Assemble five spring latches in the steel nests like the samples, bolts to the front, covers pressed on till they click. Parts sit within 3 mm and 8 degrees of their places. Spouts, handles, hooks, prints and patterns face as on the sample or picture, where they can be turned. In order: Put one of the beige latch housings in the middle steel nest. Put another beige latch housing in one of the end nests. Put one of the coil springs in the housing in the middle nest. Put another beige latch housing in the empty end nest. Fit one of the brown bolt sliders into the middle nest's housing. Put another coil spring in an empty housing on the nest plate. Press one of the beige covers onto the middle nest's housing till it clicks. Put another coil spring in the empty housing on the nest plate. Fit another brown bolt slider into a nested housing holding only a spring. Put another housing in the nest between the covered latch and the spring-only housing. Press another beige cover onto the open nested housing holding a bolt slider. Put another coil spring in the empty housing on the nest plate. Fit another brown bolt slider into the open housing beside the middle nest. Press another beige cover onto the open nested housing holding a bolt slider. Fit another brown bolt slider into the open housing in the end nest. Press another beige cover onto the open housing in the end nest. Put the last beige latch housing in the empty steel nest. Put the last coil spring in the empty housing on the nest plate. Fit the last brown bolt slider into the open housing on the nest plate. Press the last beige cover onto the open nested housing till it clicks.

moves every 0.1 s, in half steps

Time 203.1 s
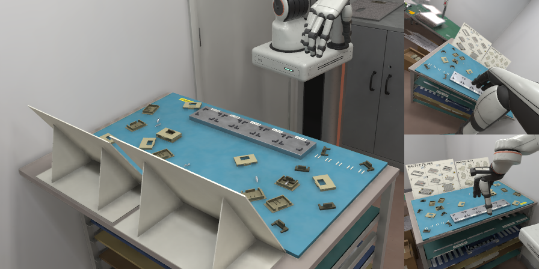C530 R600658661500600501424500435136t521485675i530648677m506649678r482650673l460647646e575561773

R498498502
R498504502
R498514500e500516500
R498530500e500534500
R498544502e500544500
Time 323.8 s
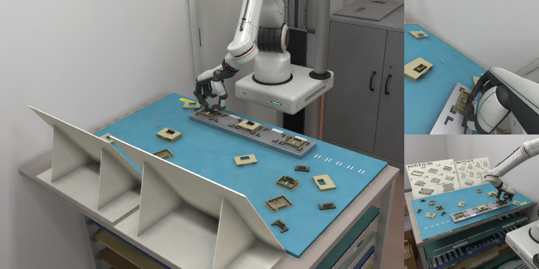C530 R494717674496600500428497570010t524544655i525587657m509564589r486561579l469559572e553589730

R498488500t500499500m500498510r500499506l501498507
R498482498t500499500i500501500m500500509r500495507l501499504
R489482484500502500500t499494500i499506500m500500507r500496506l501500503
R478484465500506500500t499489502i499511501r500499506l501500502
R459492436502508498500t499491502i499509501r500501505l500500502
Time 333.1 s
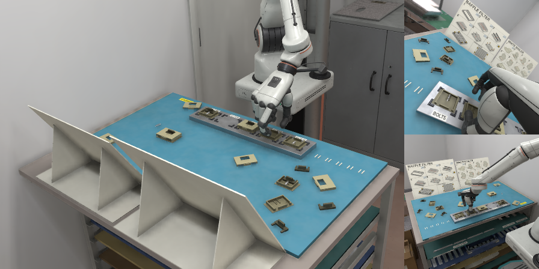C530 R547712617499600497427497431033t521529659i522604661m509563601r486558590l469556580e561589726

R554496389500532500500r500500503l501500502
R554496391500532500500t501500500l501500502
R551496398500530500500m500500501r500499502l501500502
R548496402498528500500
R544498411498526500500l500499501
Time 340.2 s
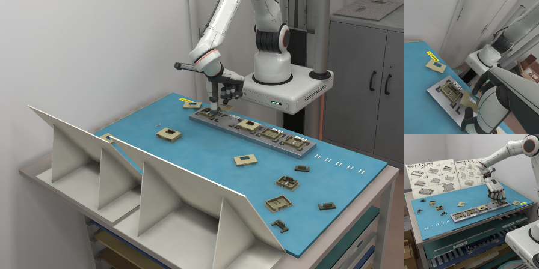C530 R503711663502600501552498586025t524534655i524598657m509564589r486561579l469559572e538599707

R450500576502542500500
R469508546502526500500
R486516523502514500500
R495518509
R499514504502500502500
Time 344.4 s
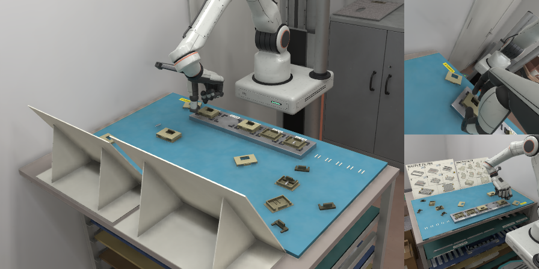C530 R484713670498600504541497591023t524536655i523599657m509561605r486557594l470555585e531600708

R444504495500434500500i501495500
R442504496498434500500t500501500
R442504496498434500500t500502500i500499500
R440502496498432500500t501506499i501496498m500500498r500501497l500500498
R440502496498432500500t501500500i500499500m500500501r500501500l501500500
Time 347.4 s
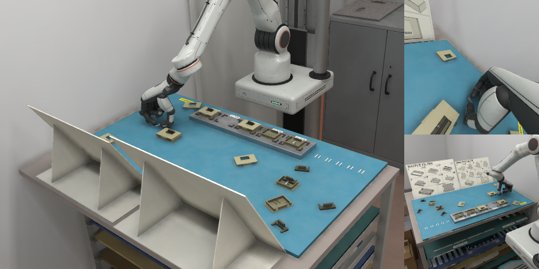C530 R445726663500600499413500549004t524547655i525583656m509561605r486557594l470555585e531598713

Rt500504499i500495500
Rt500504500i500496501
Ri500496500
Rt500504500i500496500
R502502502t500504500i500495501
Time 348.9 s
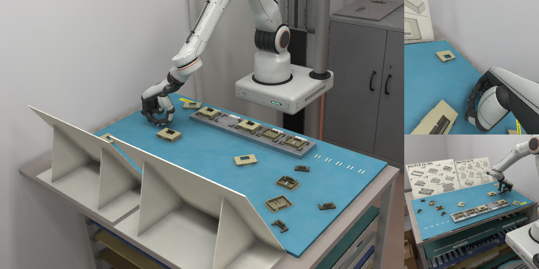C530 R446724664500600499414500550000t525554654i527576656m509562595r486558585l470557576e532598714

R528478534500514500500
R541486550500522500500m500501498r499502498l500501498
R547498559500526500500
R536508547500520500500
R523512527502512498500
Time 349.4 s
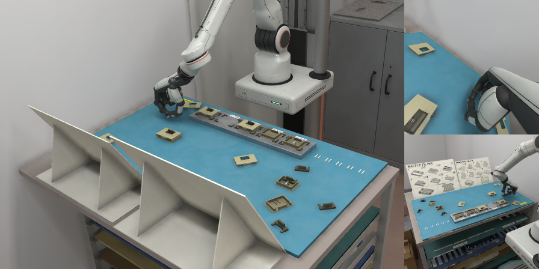C530 R456723676499600499424500565000t525554654i527576656m509563592r486560582l469559574e537594720

R510508512
hold
R498498502500500500500
hold
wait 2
R502502500
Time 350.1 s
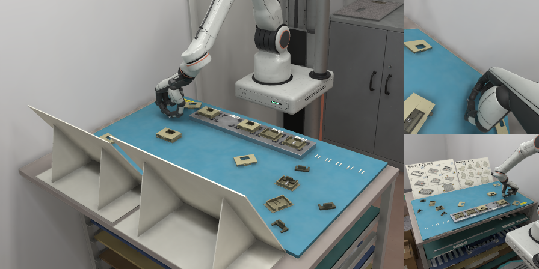C530 R456724676500600499425500566000t525554654i527576656m509563592r486560582l469559574e537594720

R502504500
R500506500
R500506502
R500504502
R500502502
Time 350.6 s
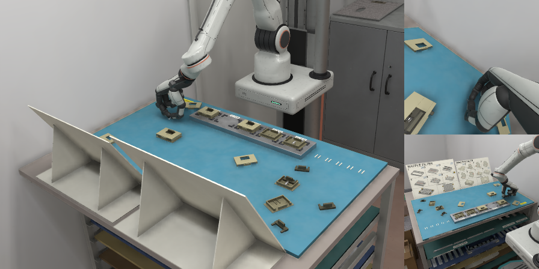C530 R457725676500600499425500566000t525554654i527576656m509563592r486560582l469559574e536594719

R500504502
R500504502
R502504502
R500498502
hold
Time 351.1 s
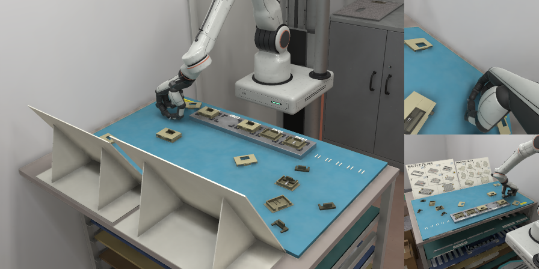C530 R456726676500600499425500566000t525554654i527576656m509563592r486560582l469559574e536594718

hold
hold
hold
hold
R502498500t500501500i500498499
Rt500501500i500499500
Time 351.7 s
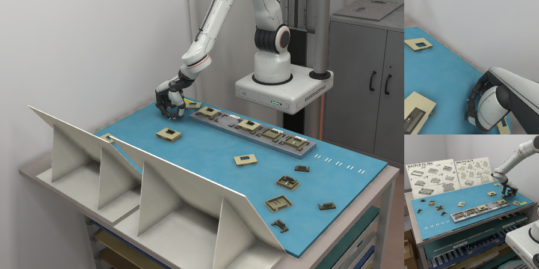C530 R456726676500600499425500566000t525554654i527576656m509563592r486560582l469559574e536594718

R500496502t500499500i500501500
R500494502t500498500i500502500
R500488502t500497500i500503500
R502482502500502500500i499504500m500499504r500499503l500499502
R507478503500512500500t500493500i499509500m500499508
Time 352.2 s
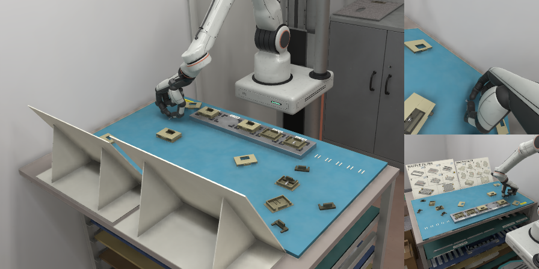C530 R457723676500600499426500567000t525551654i526579656m509562593r486559583l469558575e537594719

R511478504500524500500t500495500i499508500m499500509r501496505l501496505
R515484506500534500500m500500503r500497505l501497505
R517492505502540498500m500500503r500498504l501498504
R513498506502532498500m500500503r500500503l501500503
R509500505500520498500r500500503l501500502
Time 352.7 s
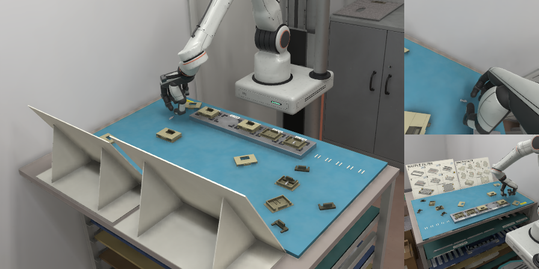C530 R460720677500600500448500585007t524546654i525587656m509562602r486555590l470554581e536595717

R505500503500508500500m500500503r500501502l500500502
Rr500501502l500501502
Rr500501502
hold
Rl500500501
R498498500500494500500
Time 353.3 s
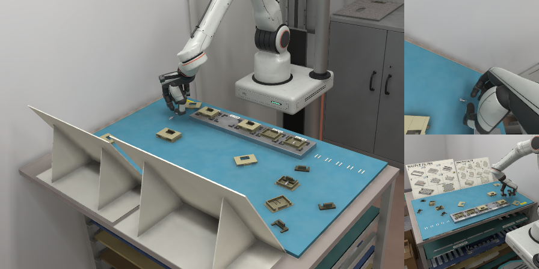C530 R461720678500600500451500587007t524546654i525587656m509562605r486557594l470555584e535596716

R496500499500488500500
R491502497500474500500
R487506494500460500500
R487510494500458500500
R489514494500464500500
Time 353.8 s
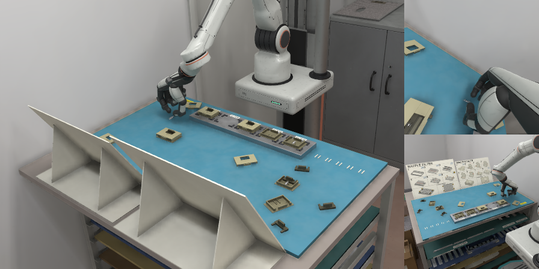C530 R458722676501600501430500571007t524546654i525587656m509562605r486557594l469555585e537594719

R495516497498478500500
R498514500498492502500t500503500i500497500
R500508502t500505500i500495500
R500504500i500495500
R500504500t500503500i500495500
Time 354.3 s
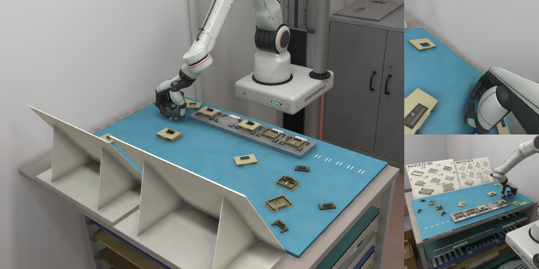C530 R457725675500600500423500563001t525550654i526583657m509562605r486557594l469555585e537594719

R500504502t500502500i501495500
R500502502t500503500i501495500
R502502502t500503500i501495500
Rt500504500i500496500
Rt500504500i500497501
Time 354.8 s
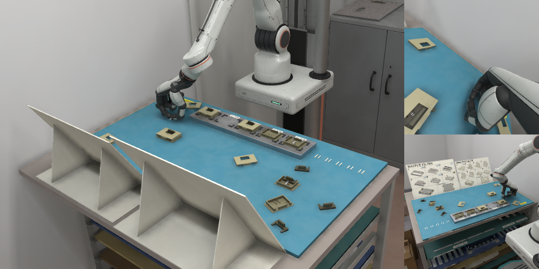C530 R457726675500600500423500564000t524554655i527576656m509562605r486557594l469555585e537594718

Rt500501499i500499499l501500499
Rt500502498i500497498m500500496r500500496l501501496
Rm500499495
R500494502t501504499i501496499m500500495r500500496l501501496
R502484502m500500495r500500496l501501497
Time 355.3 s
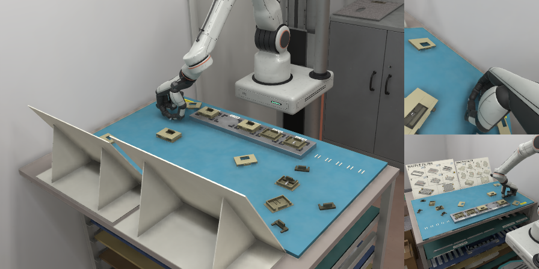C530 R457726676500600500423500564000t524554654i526576656m509561600r486557590l470556580e537594719

R506462499m500500495r500500496l500501497
R515442493t500503498m500500496r500501496l500500497
R541436479m500500496r500501496l500501497
R571446463
R599466449i500497498m500501497r499502498l500501498
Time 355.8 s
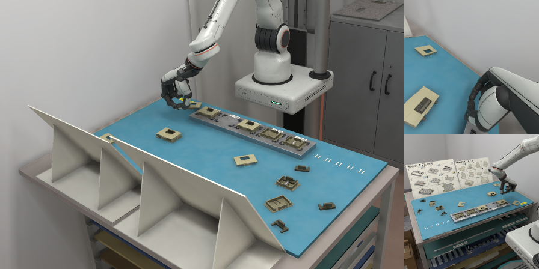C530 R466712671499600500423500564000t525554655i527575657m509562593r486558583l470558575e544591724

R615486440
R623498434500502498500
R625502434m500501500r500502499
R625502434
R625500434
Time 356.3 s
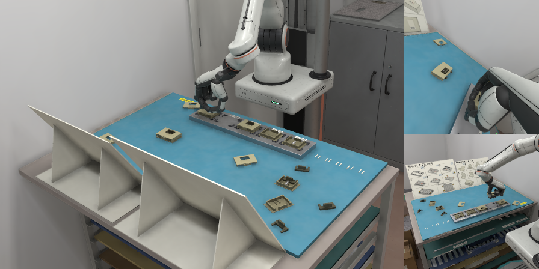C530 R497711653498600500424498564000t524554654i526576656m510563592r486560582l469558574e552591719

R625500434499502494500
R623504436
R623510436
R621514437499500496500
R608518443
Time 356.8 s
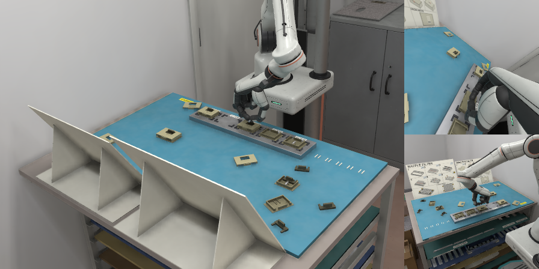C530 R531712635498600501424498565000t524554654i526576656m510563592r486561582l469558574e560596706

R590520454
R558516472
R528508487
R510502496
R502500500
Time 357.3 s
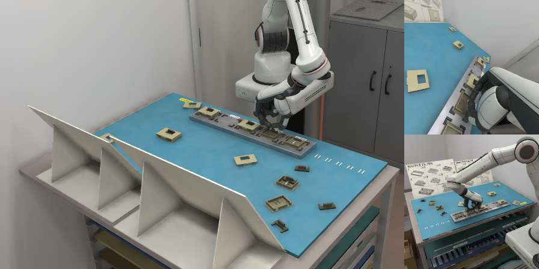C530 R545716628499600500424499565000t524554654i526576656m510563592r486561582l469558574e564600699

hold
hold
R497502496
R495506493500502498500
R492512491
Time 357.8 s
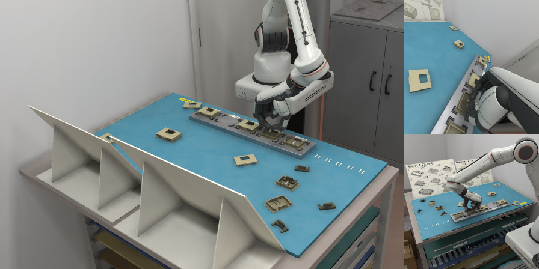C530 R544716626500600500425500566000t524554654i526576656m510563592r486561582l469558574e564601698

R494514491
R497510494498500502500
hold
R498500502
R498500500
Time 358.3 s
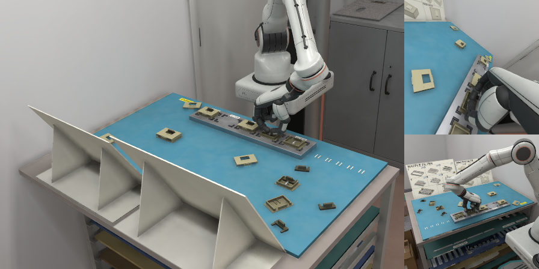C530 R543719625500600500425500566000t524554654i526576656m510563592r486561582l469558574e564602696

R498500500
R498500498
R496498499
R496498499t500502499
Rt500501500i500499500
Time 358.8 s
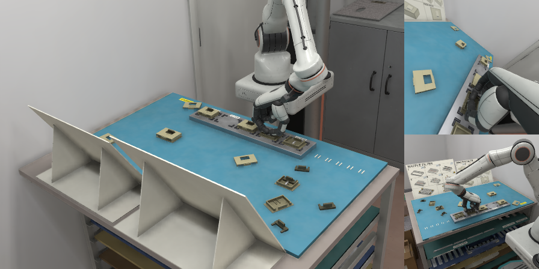C530 R542719624500600500425500566000t524554654i526575656m510563592r486561582l469558574e564603695

R498498500t500499500i500501500
Ri500502500
R498496502t500498500i500502500
R500494502t500495500i499507500m500500503r500499502l500499502
R501490504t500496500r500497505l501497504
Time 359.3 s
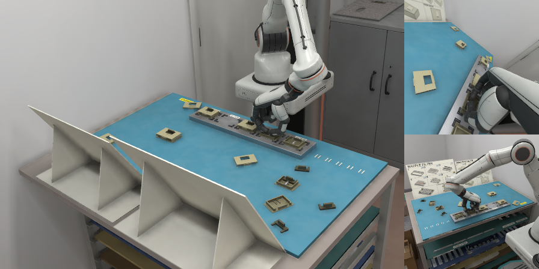C530 R542718624500600500425500566001t524550655i526581657m510563593r486560583l469557576e564603695

R503484508t500498500m500497507r500499504l501496505
R504480511m499499505r500499503l501497504
R507478517r500500503l500500502
R508480523m500500503l501500502
R508486523m500500503r500500503l501500502
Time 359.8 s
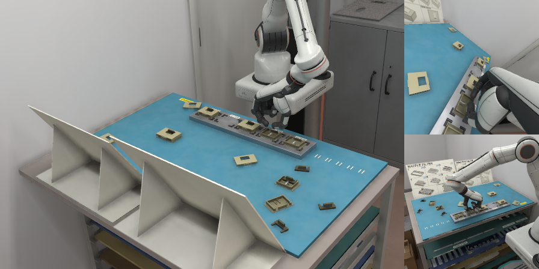C530 R544714628500600499425500566002t524549655i525584657m509561600r486558589l470554581e564600700

R505490519m500500503r500500503l501500502
R502494512m500500503r500500503l500501502
Rm500500503r500500503
Rm500501503r500499502l500501502
hold
Rt500497500i499503500
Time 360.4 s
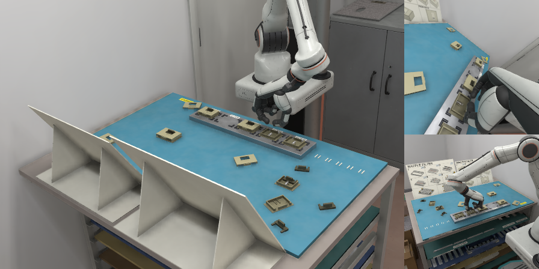C530 R545713629500600500425500566002t524549655i525584657m509562605r486557593l470555584e564599702

R501500496500498500500t500493500i499507500
R507500483500496500500
R517500455500488500500
R526502425500480500500
R535504399500474500500
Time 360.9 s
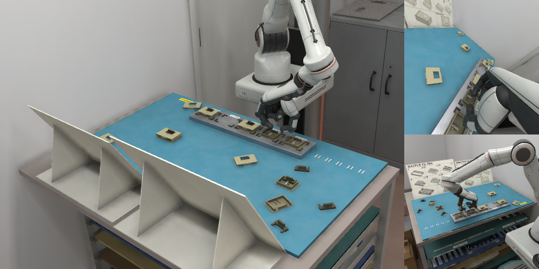C530 R549713617499600501418499557013t524542655i525591657m509562605r486557594l470555585e566603695

R541506383500472500500
R545506374500470500500
R544506379498468500500
R538508392496470501500
R533508411496476499500
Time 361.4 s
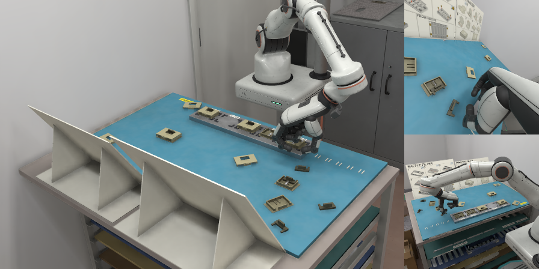C530 R559715587498600503407498536013t524542655i525591657m509562605r486557593l470555585e574622676

R521504444496486499500
R509500470496492499500
R502498489
hold
R500498502
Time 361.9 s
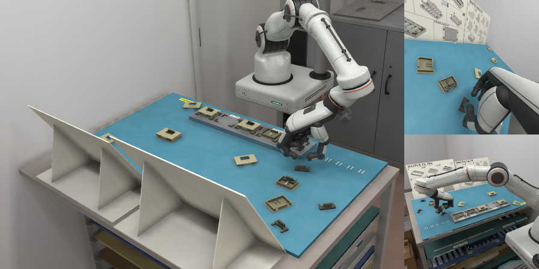C530 R562717579499600501404499529013t524542655i525591657m509562605r486557593l470555585e575629672

hold
R500498502498500500500
R499504496
R499510492
R499520494
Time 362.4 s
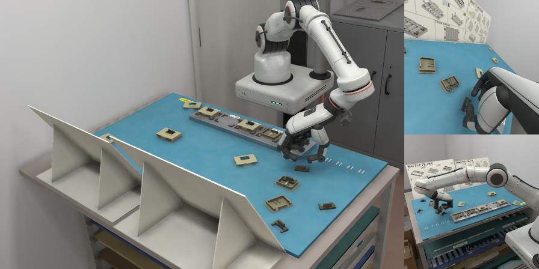C530 R562719577499600501404499529013t524542655i525591657m509562605r486557593l470555585e576630671

R499522496498498500500
R500518500
R500510502t500505500i500497500
R500504502t500507500i500495500
R500502502i500495500
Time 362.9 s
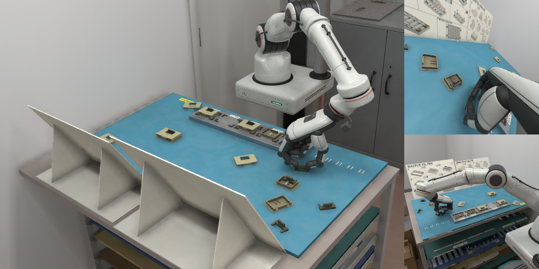C530 R562723576499600500404499528006t524547655i525588657m509562605r486557593l470555585e576632670

Ri501494500
Rt501499499i501498498
Rt501501498i501496497m500500497r500500497l500500497
Rm500499495r500500496l501500496
Rt500504499r500500496
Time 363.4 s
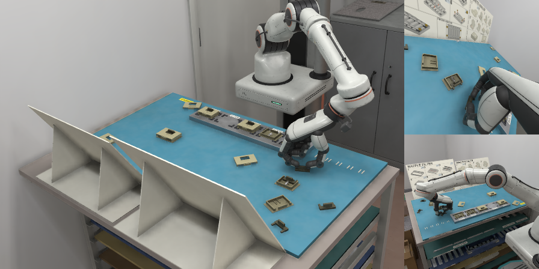C530 R562723576499600500404499528006t525546654i525586656m509562601r486557590l470555581e576632670

Ri500496500m500500495r500500496l501501496
R498494502t500505498i500496499m500500495r499500496
R498488502t501506498i501495499m500500496r499501496l500501497
R497472507500502500500t501507497i501494497m500500496r500501496l500501497
R496452515500504500500m500500496r500501496l500501497
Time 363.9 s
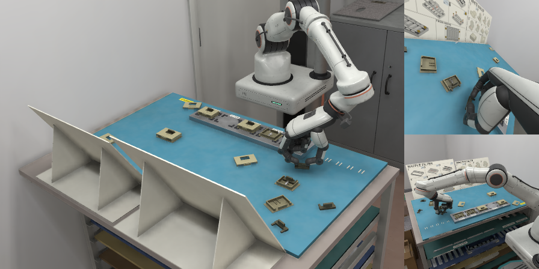C530 R562719577499600500404499529006t524547654i525586657m509562594r486558584l470557576e576631671

R490444536500508500500
R481452566498518500500t501507497i501493497m500501497r499501497l500501497
R472466596498526500500
R465484618498532502500m500502498r500502498l500501498
R464496630498536502500
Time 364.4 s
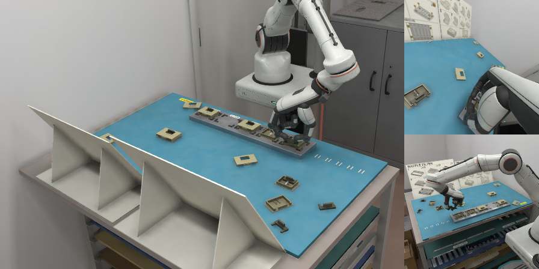C530 R556710596498600497411499545006t524547654i525586657m509563590r486559580l469559573e571613684

R462500632500536502500
R464504624500534502500m500500499r499502499
R468512609500532502500
R475514581502524502500
R486512547504514501500
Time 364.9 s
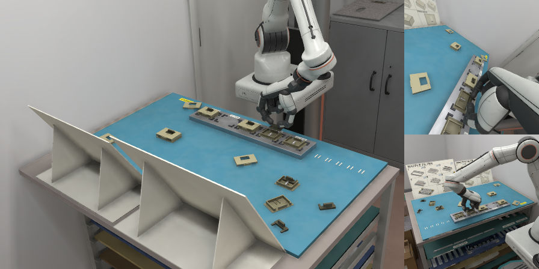C530 R548712625496600495427500569007t524547654i525586657m509564589r485561579l469559572e566600700

R494508523
hold
Rt501505498i501495498
Rt500504499i500497499m500500501r500500501l501500501
Rm500500503r500499502l501499502
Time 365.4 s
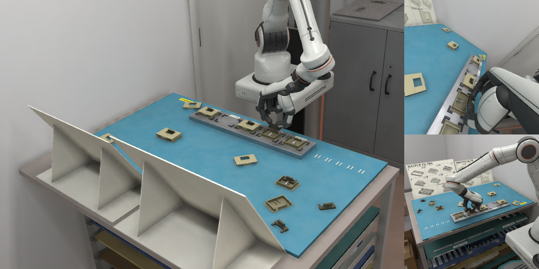C530 R547713628495600497429499571006t524547655i525586657m509564589r485561580l469559573e566600700

Rm500499503r500499502l501499502
R498498502502500498500m500499503r500499502l501499502
R496500499510500490500
R491500493519498482500
R490502490523496478500i501496498
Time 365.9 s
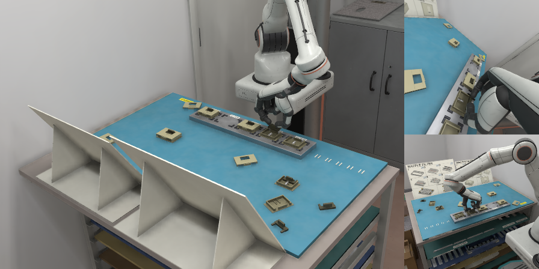C530 R546713628504600507428498570006t524547655i525586657m509563593r486560583l469558575e564602697

R490504492523496478500t501504498
R491504493525496478500t501505498i501495498m500501499r500501499l500501499
R491504493525496478500m500501498r500501498l500501498
R491504493525496479500t501506498m500501497r500501497
R491504493523496482500t501507497i501494497
